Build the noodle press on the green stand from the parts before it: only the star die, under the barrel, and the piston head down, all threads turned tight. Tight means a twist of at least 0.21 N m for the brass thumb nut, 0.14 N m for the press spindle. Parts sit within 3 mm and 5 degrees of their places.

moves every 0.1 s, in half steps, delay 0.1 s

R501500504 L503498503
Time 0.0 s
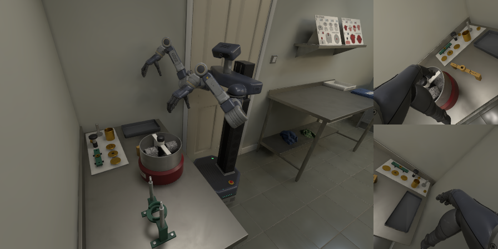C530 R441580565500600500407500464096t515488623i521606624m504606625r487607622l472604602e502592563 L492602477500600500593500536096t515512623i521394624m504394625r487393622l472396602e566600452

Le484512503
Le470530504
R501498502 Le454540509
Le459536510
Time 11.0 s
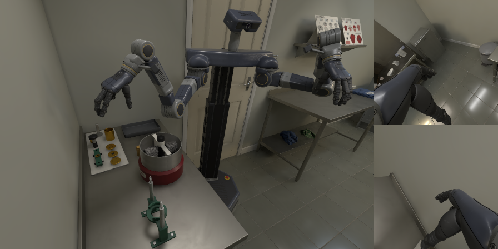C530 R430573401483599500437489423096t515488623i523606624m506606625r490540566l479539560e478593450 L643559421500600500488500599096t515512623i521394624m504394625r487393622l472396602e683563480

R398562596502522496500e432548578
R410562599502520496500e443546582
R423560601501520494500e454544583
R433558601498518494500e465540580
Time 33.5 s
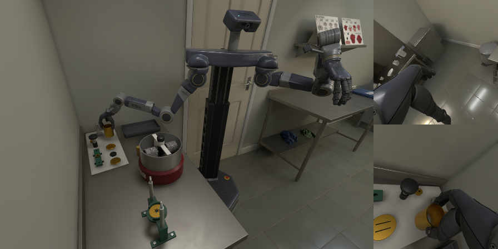C530 R372653506500600501402500518052t514513624i524580625m507580625r490542556l478542551e472626504 L643558421500600500488500599096t515512623i521394624m504394625r487393622l472396602e683563480

R515420433500492500500t502532493m499484496
R518424426500492500500t503533492i498484497
R519426425499492498500
R524430424499492498500
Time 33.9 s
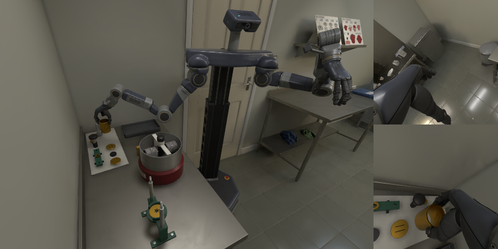C530 R375634489500600501401500511051t514514624i524580625m506580625r490543556l478542551e467621497 L643558421500600500488500599096t515512623i521394624m504394625r487393622l472396602e683563480

R527434422500492500500
R528438420500492500500t502531493
R530438419500492500500
R531440418498492501500t502530493i499485498
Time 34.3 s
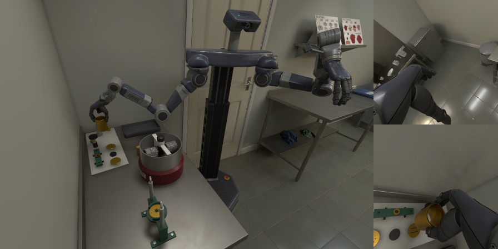C530 R381621471500600501400500505051t514513624i524580625m506580625r490543556l478542551e464616489 L643558421500600500488500599096t515512623i521394624m504394625r487393622l472396602e683563480

R534442418498492501500e491474466
R538446420499492498500
R541448420499492498500t502529494i498486498m500485496
R544450418500492500500
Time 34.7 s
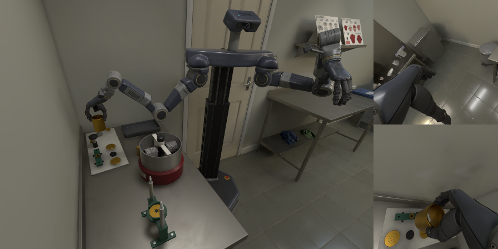C530 R388610452500600500400500499051t514513624i524580625m506580625r490543556l478542551e463610480 L643558421500600500488500599096t515512623i521394624m504394625r487393622l472396602e683563480

R546452417500492500500t502528494m500486496
R548454417500492500500
R551456420500492500500i499486498
R555458422498492501500
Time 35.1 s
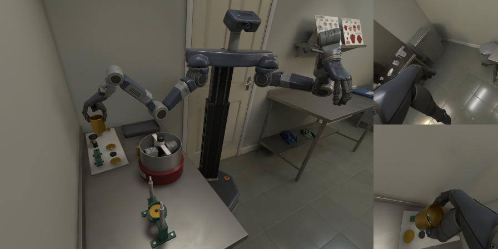C530 R398600432500600501400500493052t514513624i523580625m506580625r490543556l478542551e464603470 L643558421500600500488500599096t515512623i521394624m504394625r487393622l472396602e683563480

R558462422497492500500
R561464422499492498500
R563466423500492500500
R568472425500492500500e521472462
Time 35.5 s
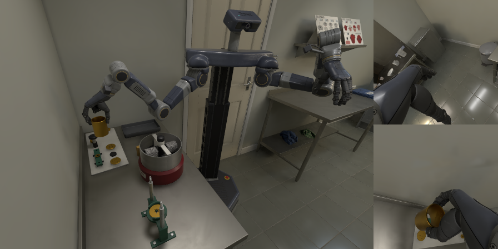C530 R410593414500600500401500487051t514513624i524580625m506580625r490543556l478542551e468597460 L643558421500600500488500599096t515512623i521394624m504394625r487393622l472396602e683563480

R569476426500492500500
R571480429498492501500
R574482429498492501500
R577490433500492500500
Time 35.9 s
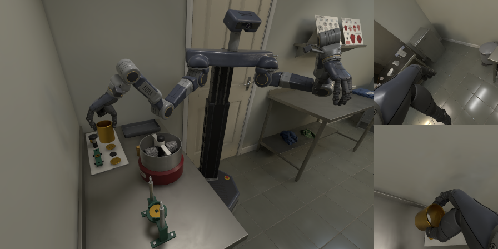C530 R425589397500600500402500481051t514513624i524580625m506580625r490543556l478542551e475592452 L643558421500600500488500599096t515512623i521394624m504394625r487393622l472396602e683563480

R579494433499492498500
R580504437499492498500
R582510439498492501500
R581520442498492501500
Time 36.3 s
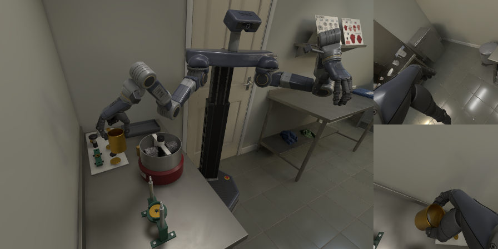C530 R442590381500600501403500475051t514513624i524580625m506580625r490543556l478542551e484589445 L643559421500600500488500599096t515512623i521394624m504394625r487393622l472396602e683563480

R581528447500492500500
R577540453500492500500
R573552456499492498500
R567562461499492498500
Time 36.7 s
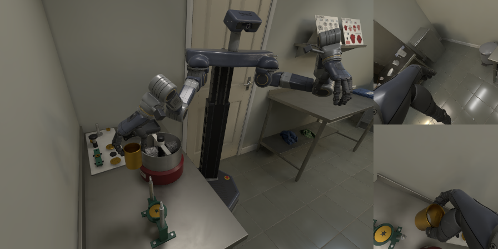C530 R457597370500600501405500470051t514513624i524580625m506580625r490543556l478542551e492590442 L643559421500600500488500599096t515512623i521394624m504394625r487393622l472396602e683563480

R559572468500492500500
R549582475500490500500
R540586483497492500500
R527588489497492500500
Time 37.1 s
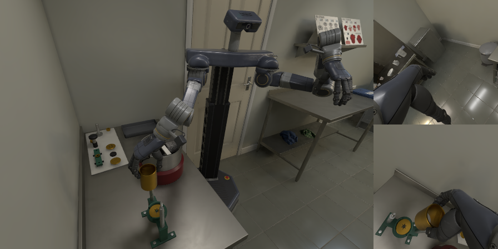C530 R472616361500600501407500463051t514513624i524580625m506580625r490543556l478542551e500599444 L644559421500600500488500599096t515512623i521394624m504394625r487393622l472396602e683563480

R519584492500492500500
R512568498500492500500
R506550501500492500500
R501536502500494500500
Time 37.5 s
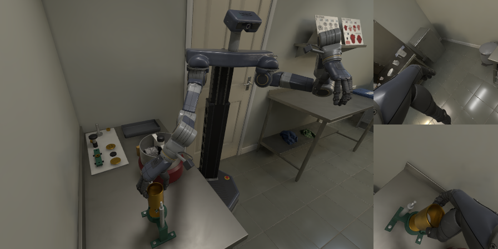C530 R475634359500600501409500458051t514513624i524580625m506580625r490543556l478542551e502606447 L643559421500600500488500599096t515512623i521394624m504394625r487393622l472396602e683563480

R500526503497496500500
R501512504
R501498504500500500500
R500494503
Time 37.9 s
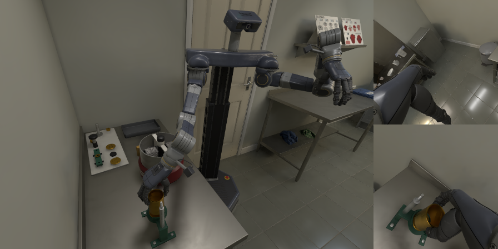C530 R476640359500600500411500455051t514513624i524580625m506580625r490543556l478542551e502608448 L643559421500600500488500599096t515512623i521394624m504394625r487393622l472396602e683563480

hold
hold
R500496503
R501500504
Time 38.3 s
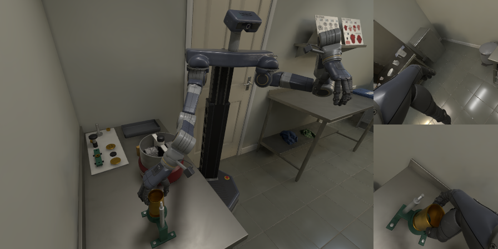C530 R475640359500600500411500455051t514513624i524580625m506580625r490543556l478542551e502608448 L644559421500600500488500599096t515512623i521394624m504394625r487393622l472396602e683563480

R501504504
R500506503
R500508503
R501510504
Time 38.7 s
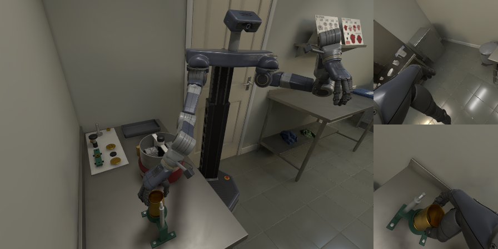C530 R475642359500600500411500455051t514513624i524580625m506580625r490543556l478542551e502609449 L644559421500600500488500599096t515512623i521394624m504394625r487393622l472396602e683563480

R501508504
R500504503
R500500503
hold
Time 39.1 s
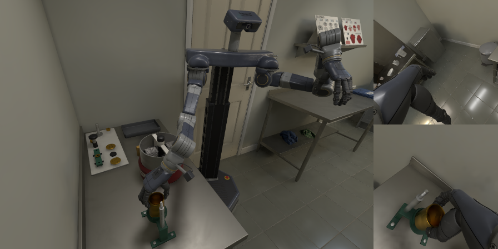C530 R475644359500600500411500455051t514513624i524580625m506580625r490543556l478542551e502609449 L644559421500600500488500599096t515512623i521394624m504394625r487393622l472396602e683563480

hold
R500498503t501515498i499493499m500493498
Rt500501500i500499500m500499500
Rt500499500i500502500m500501500
Rt500498500i500503500m500503500
Rt500497500i500504500m500504500
Rt500492500i500507500m500507500r500499502l500499501
R500498503t501493500i500505500m500505500r500498506l501497503
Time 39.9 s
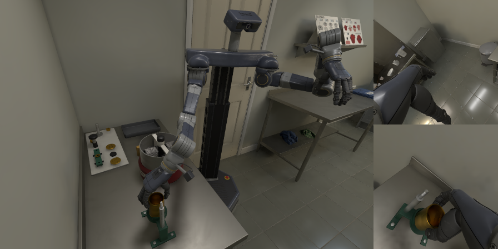C530 R476644359500600500411500455060t514509624i524584625m506584625r490543556l478542551e502609449 L644559422500600500488500599096t515512623i521394624m504394625r487393622l472396602e683563480

Rt501497500r500499505l500499504
Rr500499503l500499503
Rr500500502l500499505
Rt500501500r500500502
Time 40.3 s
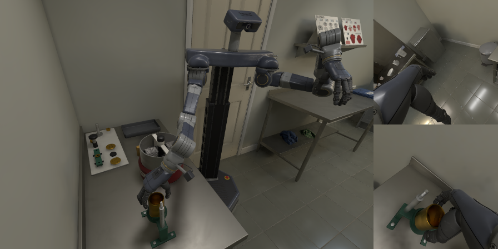C530 R476644359500600500411500455068t515505624i524588625m506588625r490541561l478540555e502609449 L644559421500600500488500599096t515512623i521394624m504394625r487393622l472396602e683563480

Rr500500502l501500504
Rr500500502l501500502
Rr500500502
Rr500500502
Rr500500502
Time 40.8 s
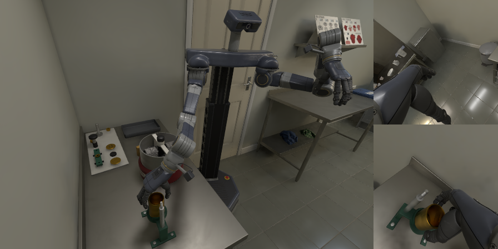C530 R476644359500600500411500455068t515505624i524588625m506588625r490541565l479539559e502609449 L644559421500600500488500599096t515512623i521394624m504394625r487393622l472396602e683563480

R498494504
R498484504
R498470504
R497452503500502500500
R486438509500506500500e487474487
